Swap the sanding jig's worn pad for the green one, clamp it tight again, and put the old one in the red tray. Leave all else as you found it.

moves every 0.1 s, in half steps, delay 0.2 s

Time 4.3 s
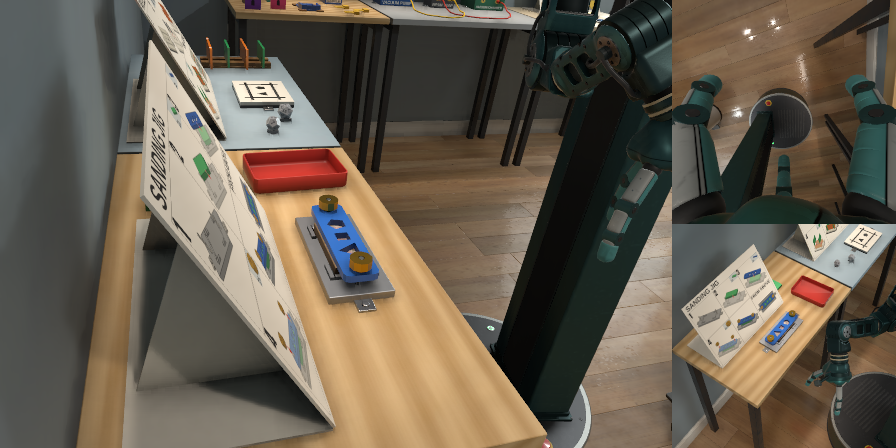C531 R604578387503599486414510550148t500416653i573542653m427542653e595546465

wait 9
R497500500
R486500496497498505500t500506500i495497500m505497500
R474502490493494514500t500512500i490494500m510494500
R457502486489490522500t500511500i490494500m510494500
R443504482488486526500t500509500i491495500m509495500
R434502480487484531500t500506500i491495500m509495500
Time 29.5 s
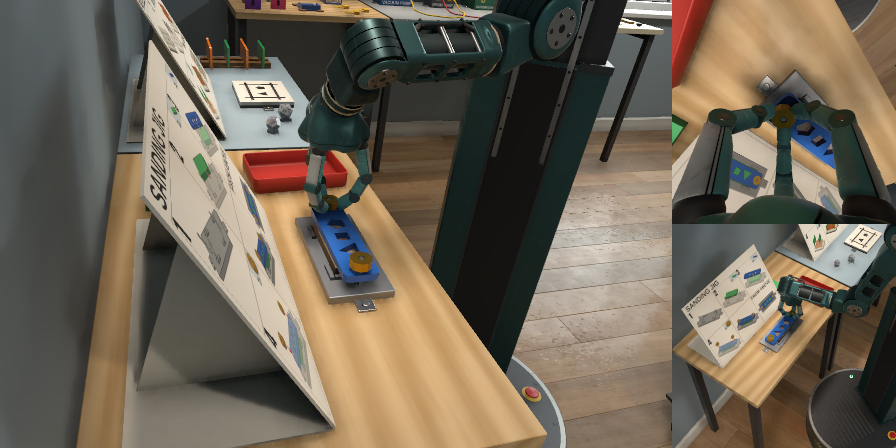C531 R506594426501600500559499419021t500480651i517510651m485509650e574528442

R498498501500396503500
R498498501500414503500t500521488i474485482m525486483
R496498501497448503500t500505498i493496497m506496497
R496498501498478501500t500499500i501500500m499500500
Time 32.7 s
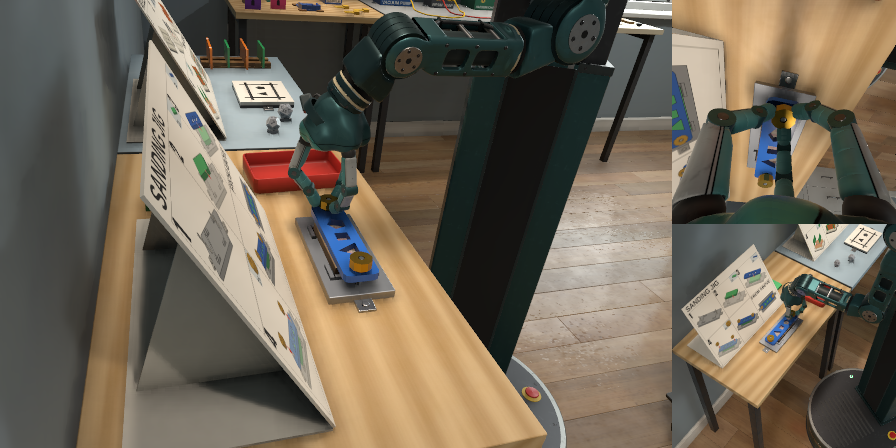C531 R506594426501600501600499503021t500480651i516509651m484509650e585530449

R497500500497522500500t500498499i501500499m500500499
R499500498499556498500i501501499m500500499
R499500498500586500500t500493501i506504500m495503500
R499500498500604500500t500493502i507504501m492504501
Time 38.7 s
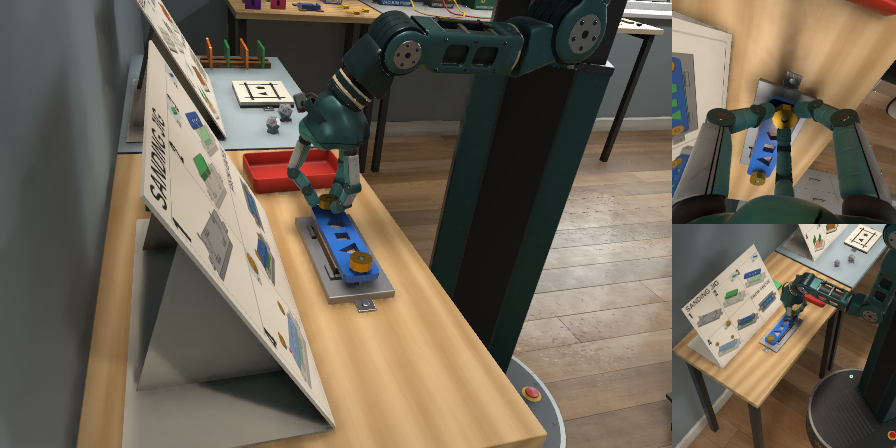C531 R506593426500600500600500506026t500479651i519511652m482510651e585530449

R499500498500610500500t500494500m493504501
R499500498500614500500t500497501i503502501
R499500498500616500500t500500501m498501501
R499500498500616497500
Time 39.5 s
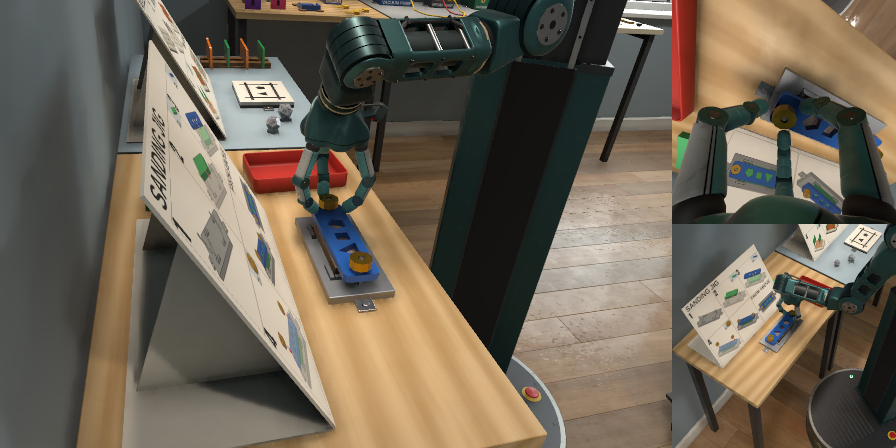C531 R506594426499600500514500401043t500470652i526515653m474515652e567526439

Rt500501500i499499500m501499500
R502500499500496500500t500499500m502499501
R500500500500492500500t500515494i482489491m516490492
R500502500500458500500t500529485i466480475m533481476
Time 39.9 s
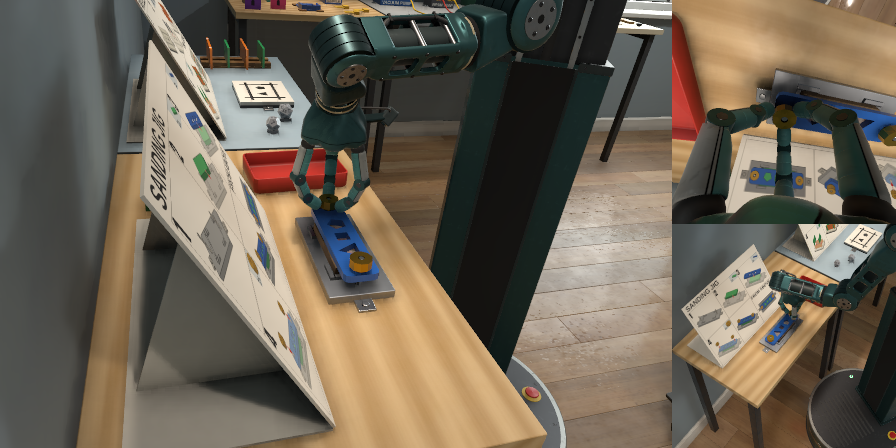C531 R506593426500600500497500400027t500478651i519511652m482510651e563525438

R500500500500418500500t500527485
R502498499498392501500t500525486i468482477m529483478
R502498499498386501500t500525485i467481475m530483477
R502498499500384503500t500526484i465480473m531482475
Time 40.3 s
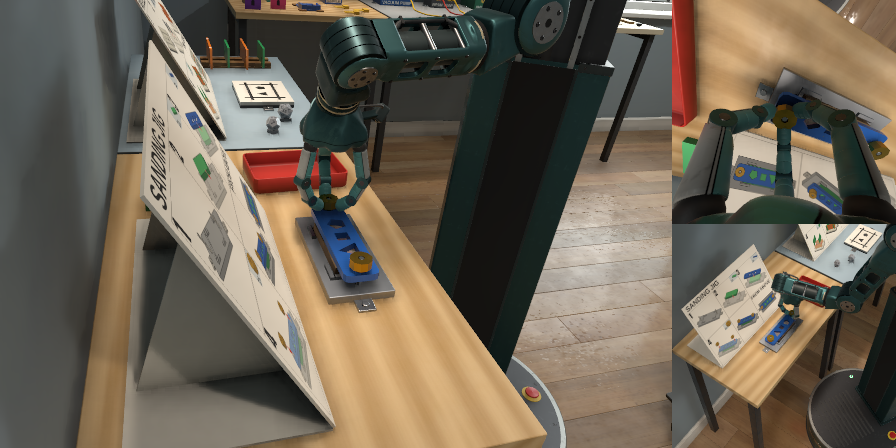C531 R506594426501600500526500404022t500481651i518510651m484509651e568526440

R503498500500384503500t500527484
R501498502500390503500
R501498502498398501500t500526485i466481474m531483476
R501498502498420501500t500515493i479488488m519490489
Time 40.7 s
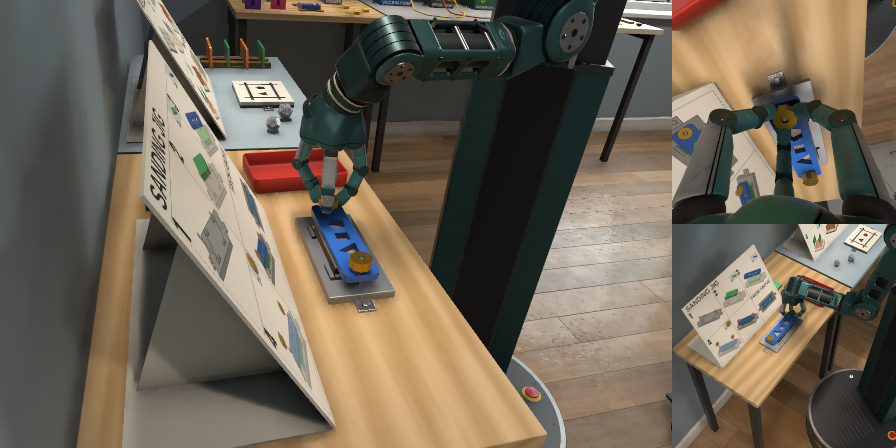C531 R506594426501600500589499454021t500481651i517510651m484509651e580529446

R500498503498456501500t500501499i498499499m502499499
R500498503498484501500t500499500i501500500m499500500
R498498501498500501500t500499500i501501500m499500500
R500500500500520500500t500499500i501501500m499500500
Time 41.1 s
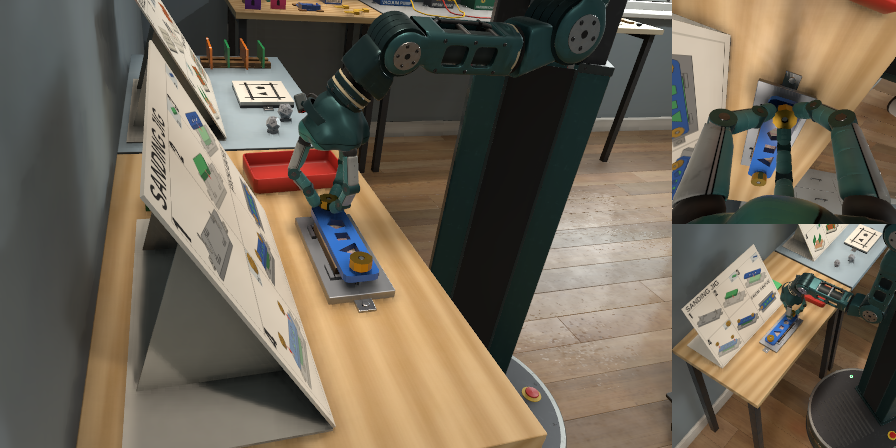C531 R506594426501600500600499508023t500480651i518510652m484509651e585530449

R500500500499556498500t500498500i502501500
R500500500499586498500t500492500i506504500m494504500
R500500500500604500500t500491500m492505500
R499500498501610502500t500494500
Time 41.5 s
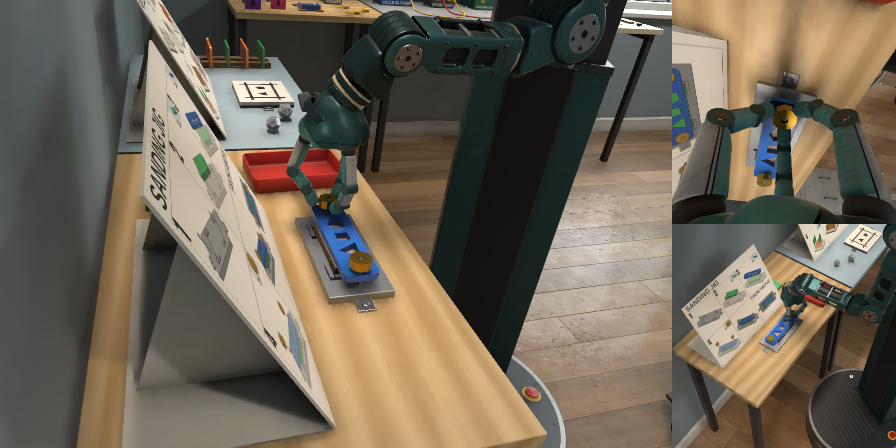C531 R506593426501600500600499492028t500478651i520512652m481511652e585530449

R499500498500614500500t500498501
R499500498500616497500m499501501
R499500498500616497500
R499500498502608499500t500502500i498499500m501499500
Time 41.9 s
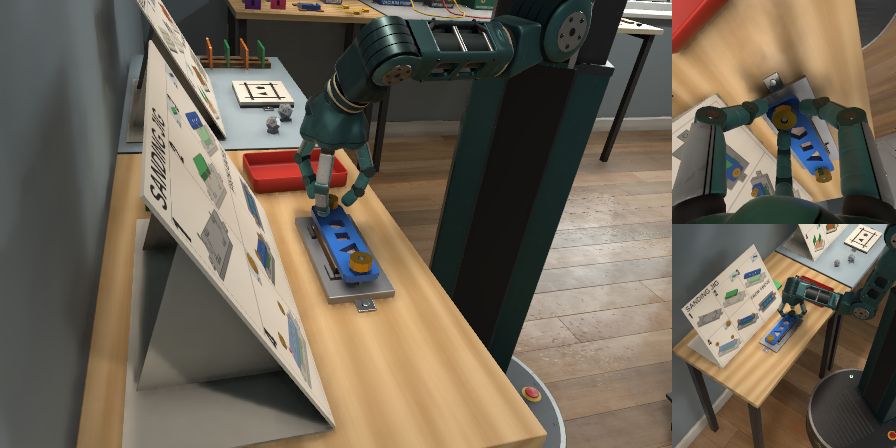C531 R506593426499600499566500424043t500470652i526515652m474515652e576528444

R500500500500572497500t500507500i493496500m506496500
R503498500500532497500t500508500m507496500
Rt500510497i488493495m514492495
R502500499t500501500i499500500m501499500
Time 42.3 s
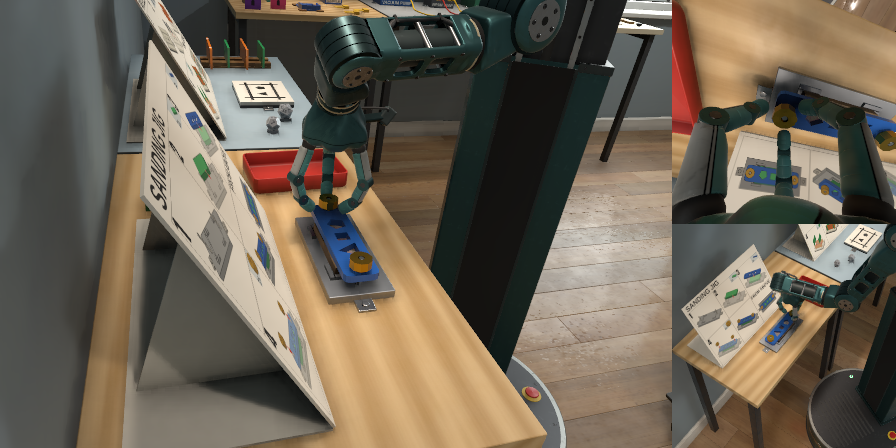C531 R506593426499600500500500400040t500472652i524514652m475514652e564525438

Rm502499501
Rt500515494i482490491m517490491
R500500500500494500500t500529484i466481476m533481475
R500500500500462500500t500524487i471483480m528484480
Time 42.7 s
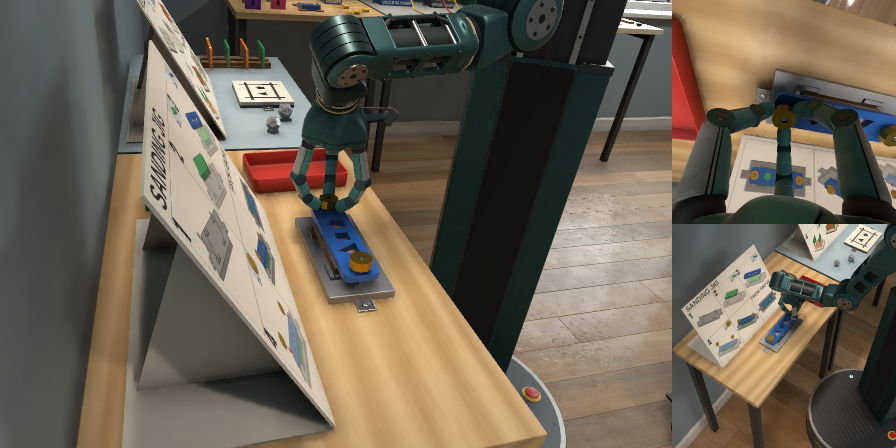C531 R506593426500600500497500400028t500477652i520511652m481511652e564525438

R499498498500428500500t500524486i470483478m529483479
R500498500500410500500t500523488i472484481m527485481
R500498500498406501500t500523487i471483479m528484480
R500498500498406501500t500526485i468482476m531482477
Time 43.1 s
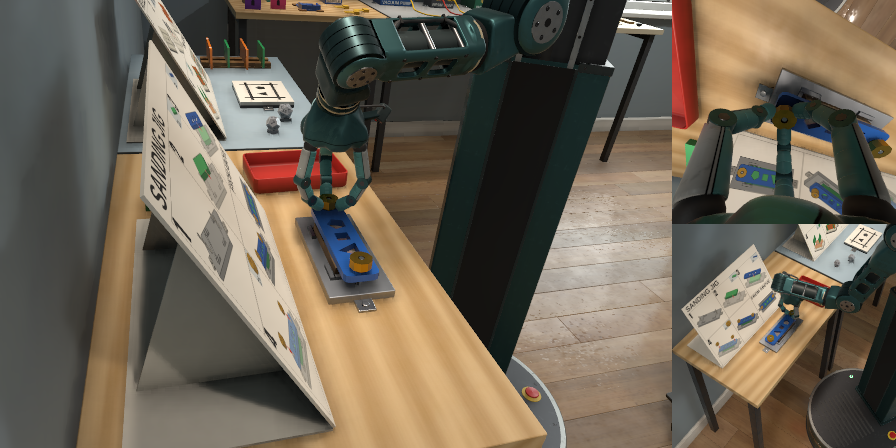C531 R506594426500600500522500402022t500480651i517510651m484509651e568526439

R500498500500408503500t500528483i466480473m533481473
R500498500500408503500t500529482i465480471m534481472
R500498500500408503500i465480472
R500498500498406501500t500528483m534481473
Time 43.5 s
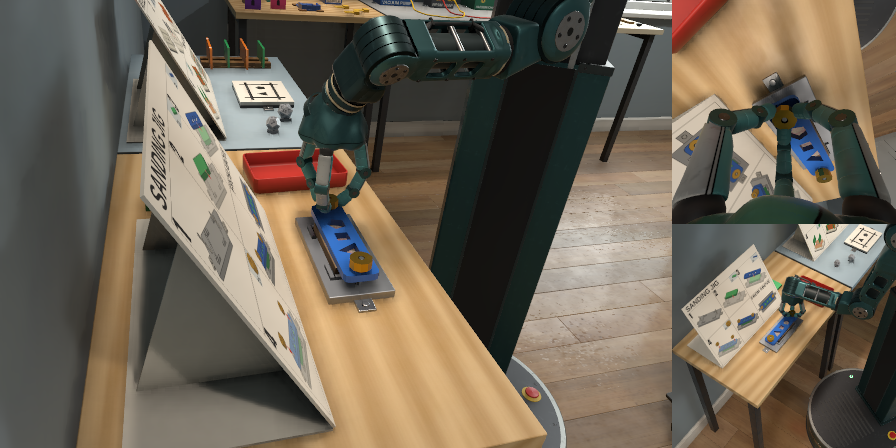C531 R506594426501600500578499438022t500481651i517510651m484509651e578529445

R500498500500412500500t500522488i472484481m527485481
R500498500501442502500t500508497i490494495m510494495
R500498500500476503500t500499500i500500501m500500501
Rt500499500i501500500m499500500
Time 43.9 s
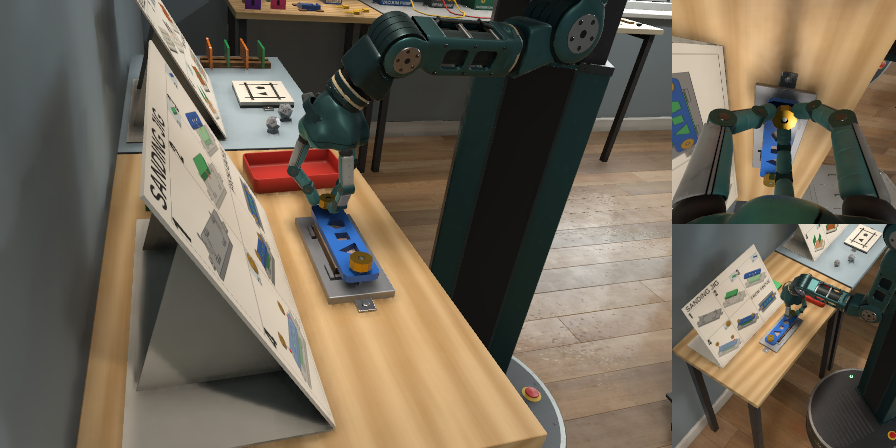C531 R506594426501600500600499499022t500481651i517510651m484509651e585530449

R498498501500508500500t500498499i501501499m499501499
R500500500500542497500t500498499i501501499m499501499
R500502500499576498500t500494500i504503500m495503500
R500502500500598500500t500494501i507504501m493504501
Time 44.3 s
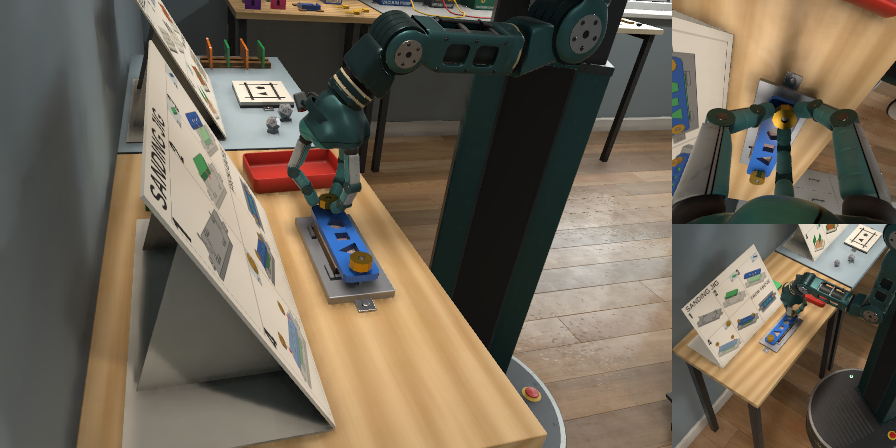C531 R506593426500600500600500508027t500478651i519511652m482511652e586530450

R500500500502608499500t500495501
R499498498502614499500t500497501i503502501
R499500498502616499500
R500500500502616499500
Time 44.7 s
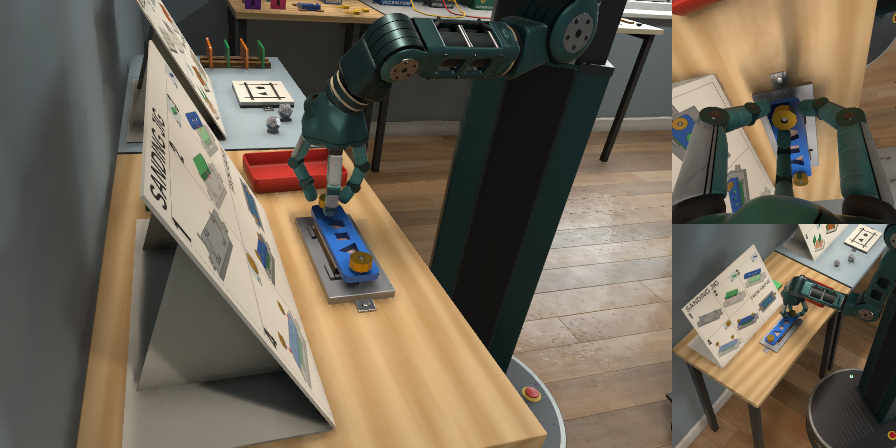C531 R506593426500600499584499446040t500472652i525515652m476514652e580529446

R500500500500616497500
R500500500500588497500t500505500i495497500m505497500
R501500502502544499500t500510500i491495500m509495500
R503500500500514497500t500511496i486492494m514492494
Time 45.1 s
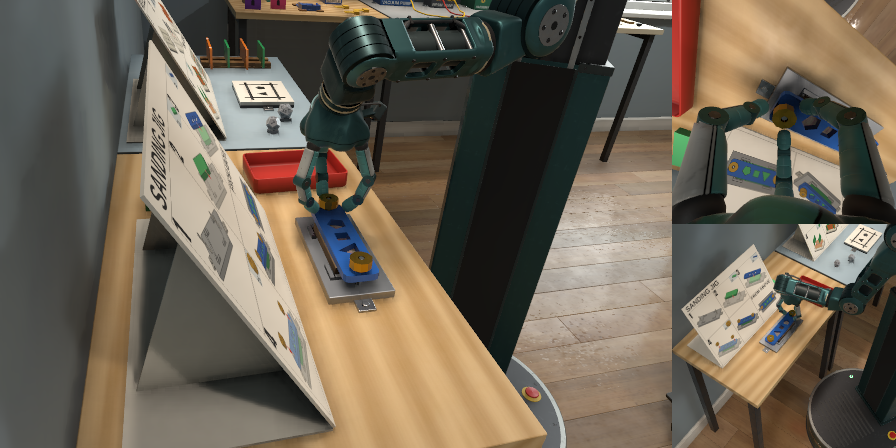C531 R506593426499600499517499401043t500471652i526515653m475515652e567526439

R503500500499502498500t500501500i498499500m501500500
R500500500500496500500t500499501m498501501
R500498500500494500500t500514495i482490491m516491492
R500500500500468500500t500528485i465480475m533481476
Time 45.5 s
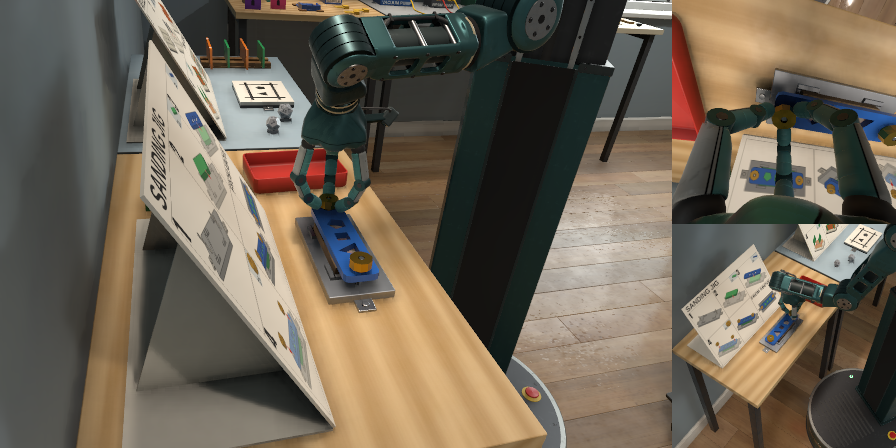C531 R506594426500600500497500400026t500478651i519511652m483510651e564525438

R500500500500426500500t500525486i468482478m530483479
R499498498500394500500t500522487i471483480m527484481
R499498498500386500500t500524486i470482478m529483479
R499498498500386503500t500526485i467481475m532482476
